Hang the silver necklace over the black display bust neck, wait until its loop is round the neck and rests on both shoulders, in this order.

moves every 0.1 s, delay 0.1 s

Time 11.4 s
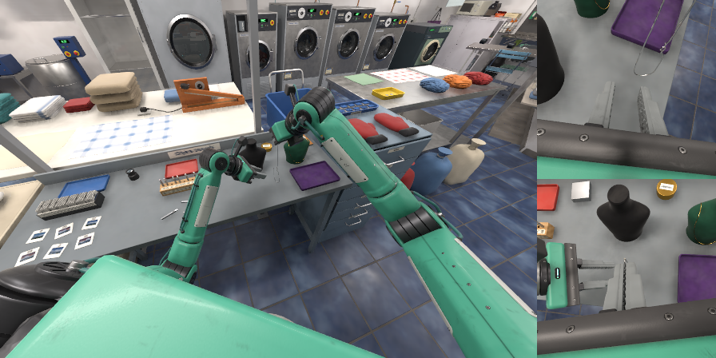C546 R504590378465577553584500555001e586600304 L492627377565564542554500416028e428653290

hold
hold
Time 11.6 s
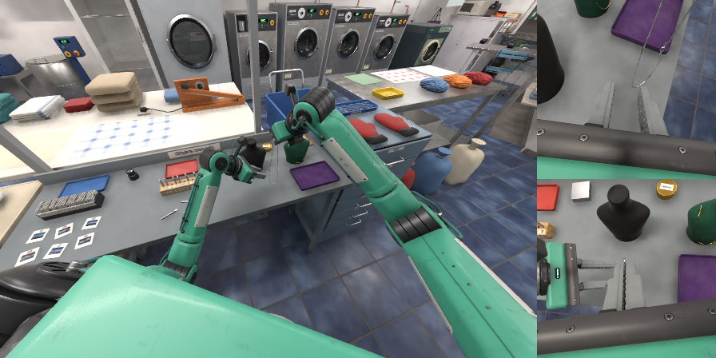C546 R504590378465577553584500555001e586600304 L492627377565564542554500416028e428653290

hold
hold
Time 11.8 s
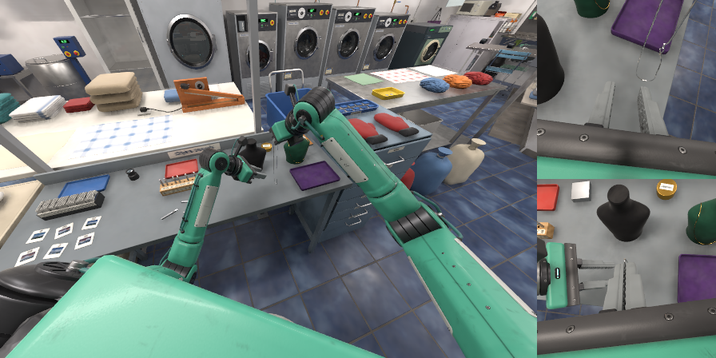C546 R504590378465577553584500555001e586600304 L492627377565564542554500416028e428653290

hold
hold
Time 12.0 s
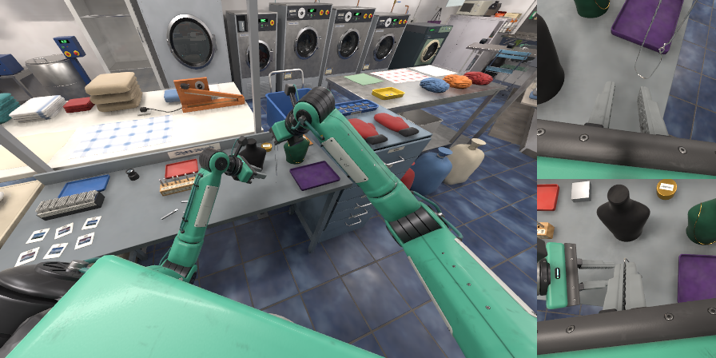C546 R504590378465577553584500555001e586600304 L492627377565564542554500416028e428653290

hold
hold
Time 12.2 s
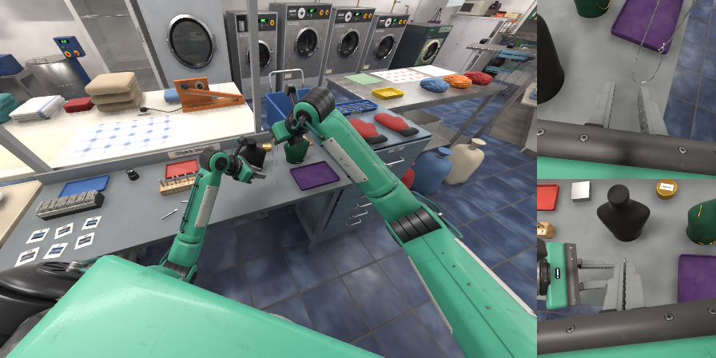C546 R504590378465577553584500555001e586600304 L492627377565564542554500416028e428653290

hold
hold
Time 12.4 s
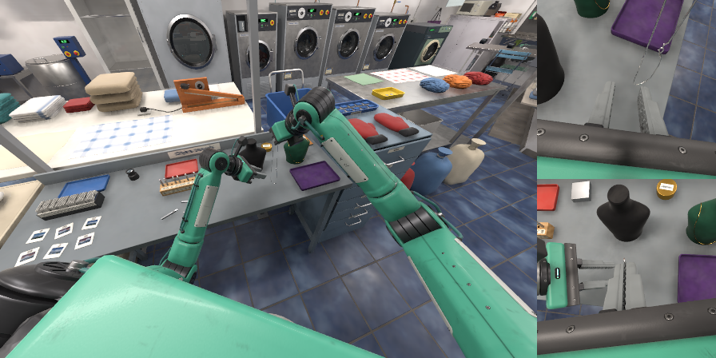C546 R504590378465577553584500555001e586600304 L492627377565564542554500416028e428653290

hold
hold
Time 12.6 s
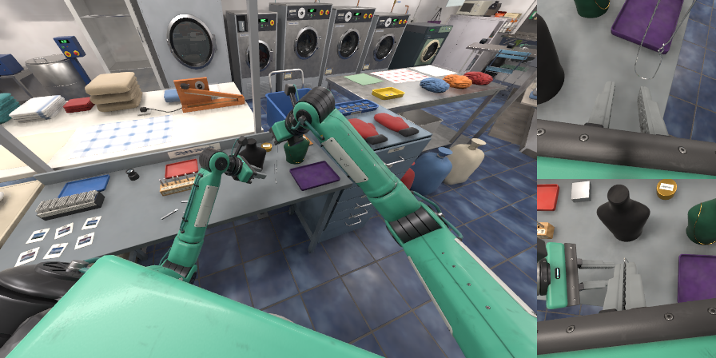C546 R504590378465577553584500555001e586600304 L492627377565564542554500416028e428653290

hold
hold
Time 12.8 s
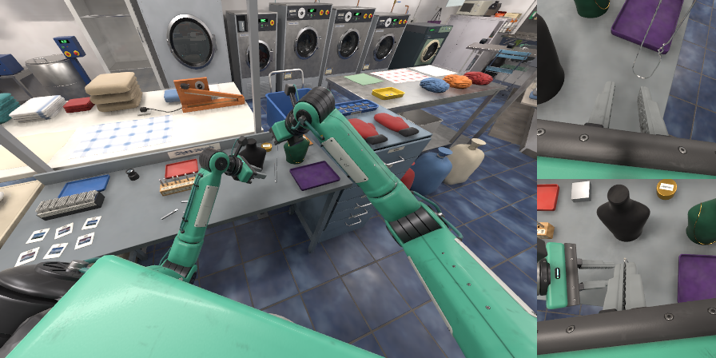C546 R504590378465577553584500555001e586600304 L492627377565564542554500416028e428653290

hold
hold
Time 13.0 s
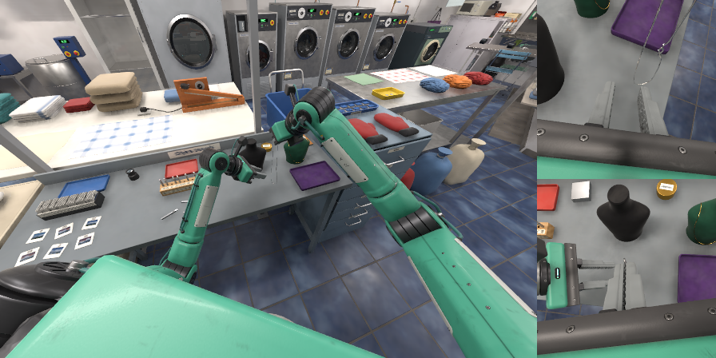C546 R504590378465577553584500555001e586600304 L492627377565564542554500416028e428653290

hold
hold
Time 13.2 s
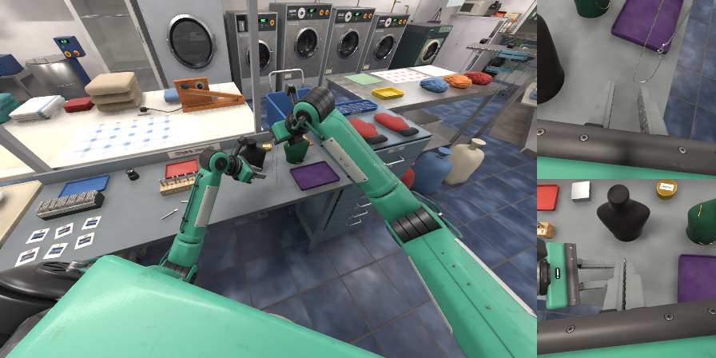C546 R504590378465577553584500555001e586600304 L492627377565564542554500416028e428653290

hold
hold
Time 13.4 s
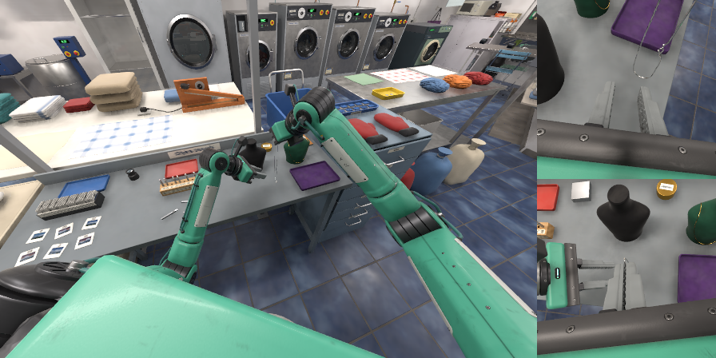C546 R504590378465577553584500555001e586600304 L492627377565564542554500416028e428653290

hold
hold
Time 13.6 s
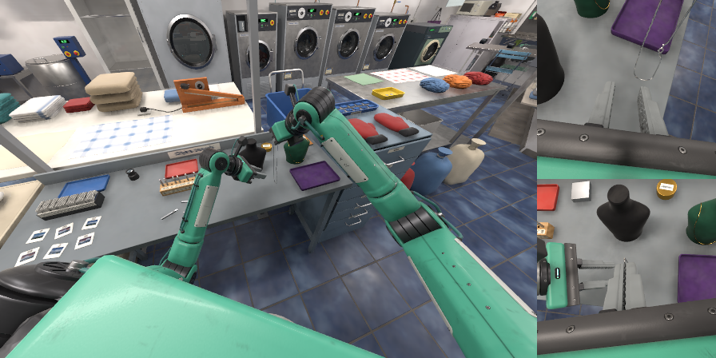C546 R504590378465577553584500555001e586600304 L492627377565564542554500416028e428653290

hold
hold
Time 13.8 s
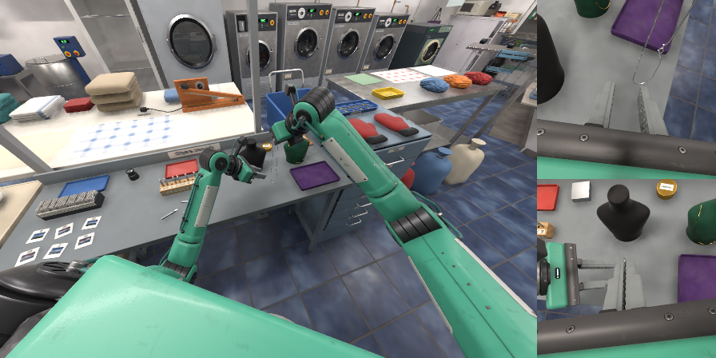C546 R504590378465577553584500555001e586600304 L492627377565564542554500416028e428653290

hold
hold
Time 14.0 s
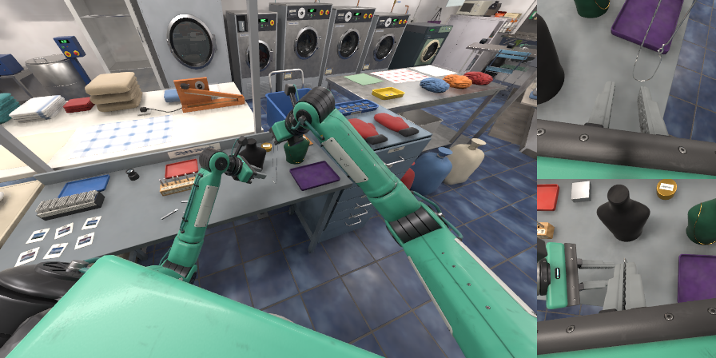C546 R504590378465577553584500555001e586600304 L492627377565564542554500416028e428653290

hold
hold
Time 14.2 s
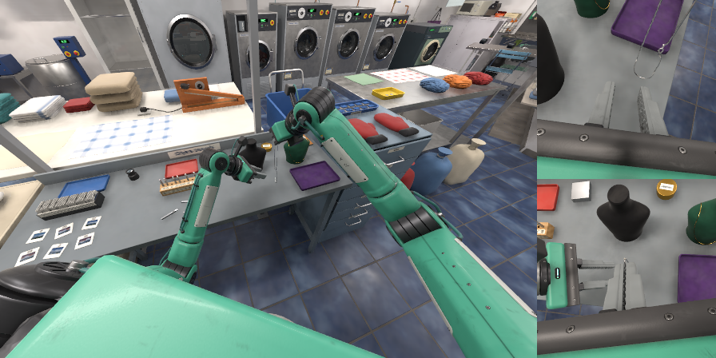C546 R504590378465577553584500555001e586600304 L492627377565564542554500416028e428653290

hold
hold
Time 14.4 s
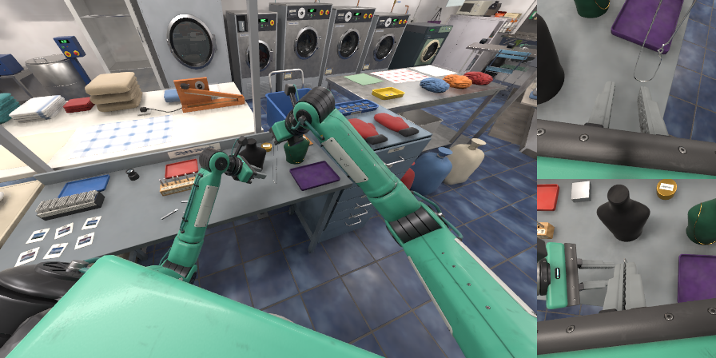C546 R504590378465577553584500555001e586600304 L492627377565564542554500416028e428653290

hold
hold
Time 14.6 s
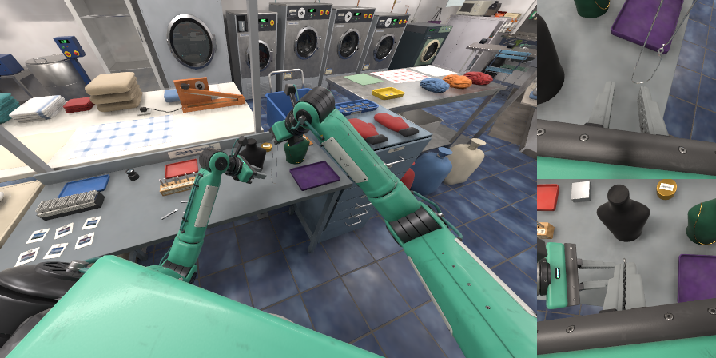C546 R504590378465577553584500555001e586600304 L492627377565564542554500416028e428653290

L502499499
L509498502
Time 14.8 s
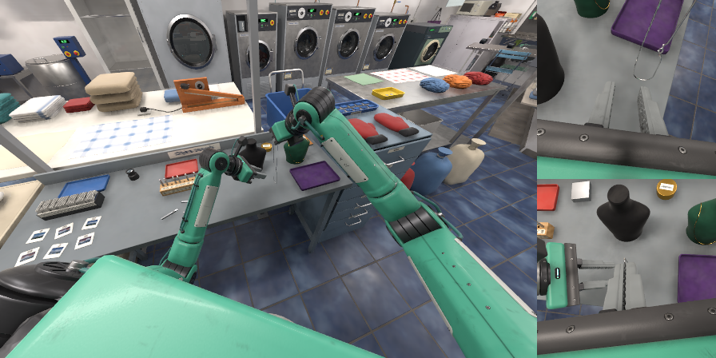C546 R504590378465577553584500555001e586600304 L492627377565564542554500416028e429653290

L516498506
L521498509
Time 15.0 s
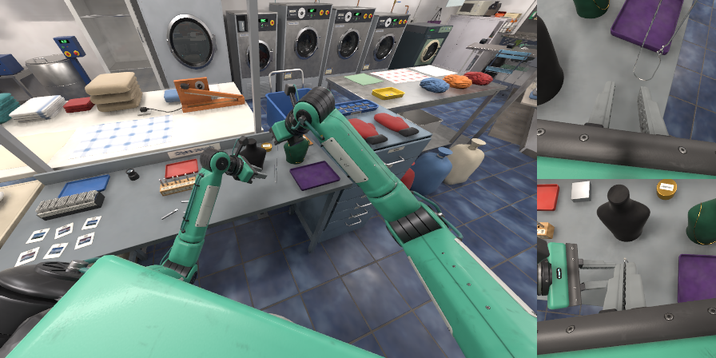C546 R504590378465577553584500555001e587600304 L495626378565564542554500416028e431652292

L522499510
L519498509
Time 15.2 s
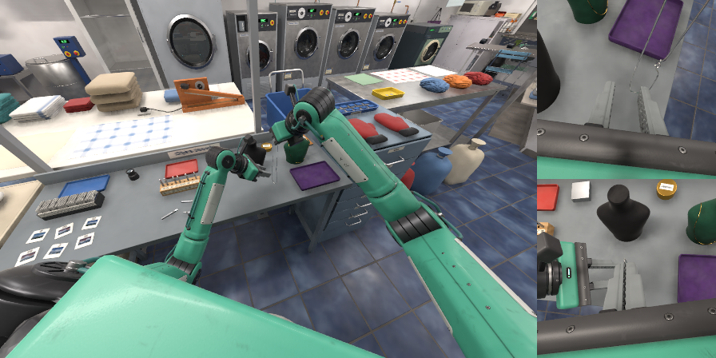C546 R504590378465577553584500555001e586600304 L499626380565564541554500416028e434651294

L515498507e519497507
L509499504e516499503
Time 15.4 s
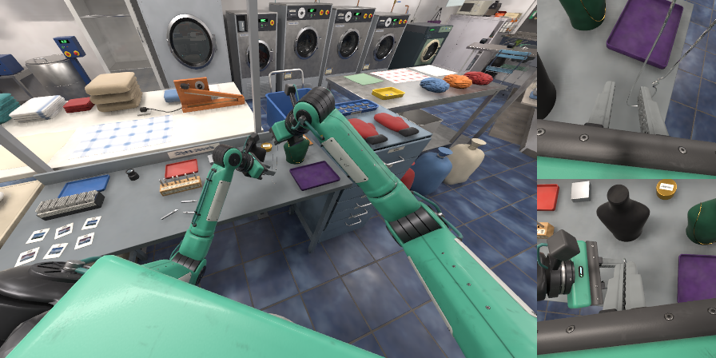C547 R504590378465577553584500555001e586600304 L503626382565564541554500416028e438651296

hold
hold
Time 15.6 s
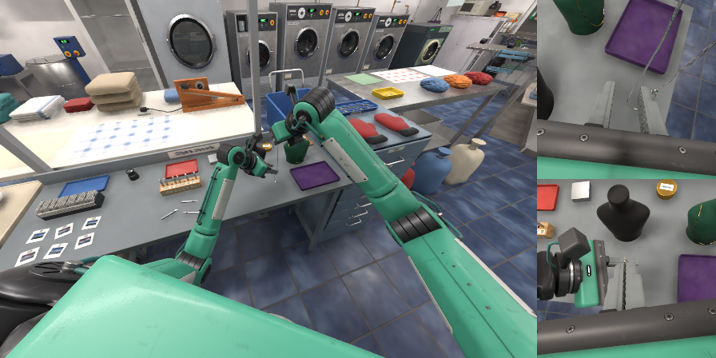C546 R504590378465577553584500555001e586600304 L504626383565564541554500416028e439651296

L499498499500500501497
hold
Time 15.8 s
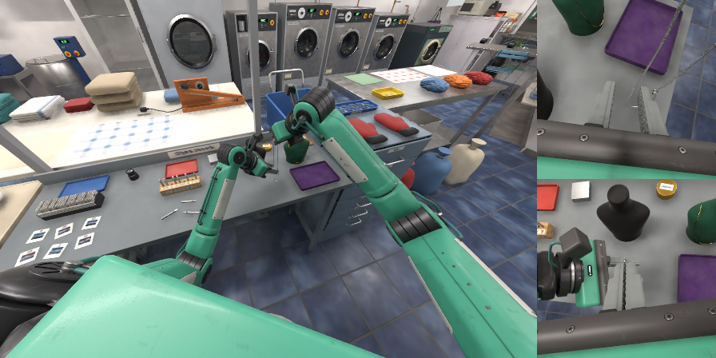C546 R504590378465577553584500555001e586600304 L504626383565564541554500416028e439651296

hold
L501499498500500500497
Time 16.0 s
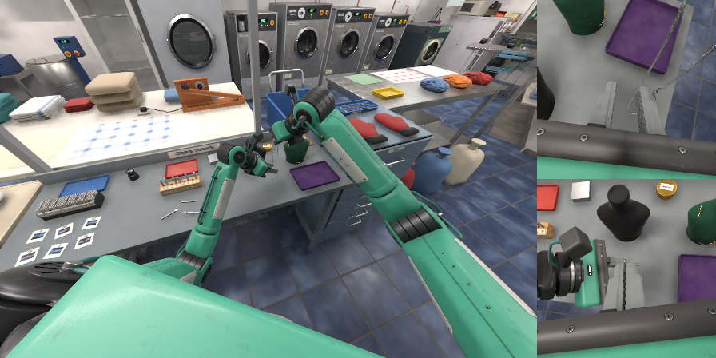C546 R504590378465577553584500555001e586600304 L504626383564565541554500416025e439651296

hold
L500499499501500500497
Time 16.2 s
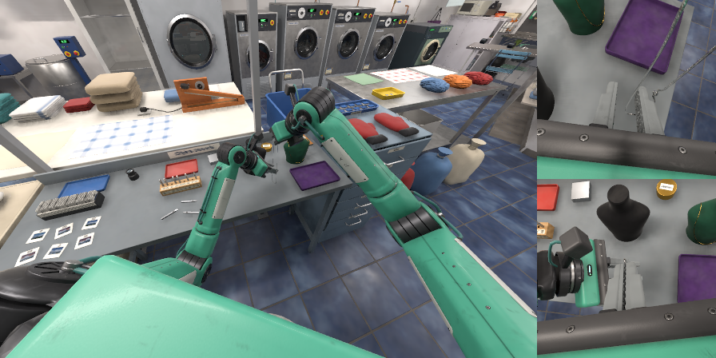C546 R504590378465577553584500555001e586600304 L504626383564565541554500416022e439651296

hold
L500499499500500500497
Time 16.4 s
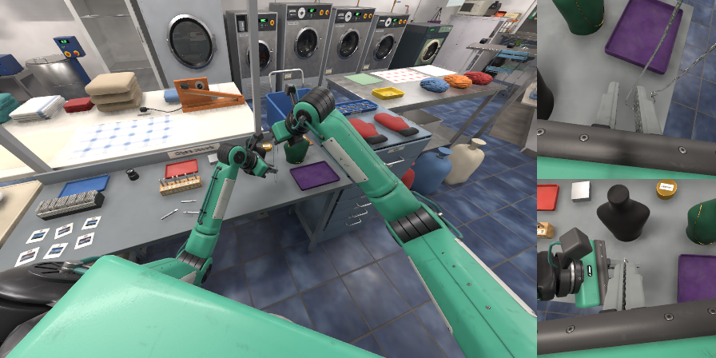C546 R504590378465577553584500555001e586600304 L504626383564564542554500416019e439651296

hold
L501499499500500500497
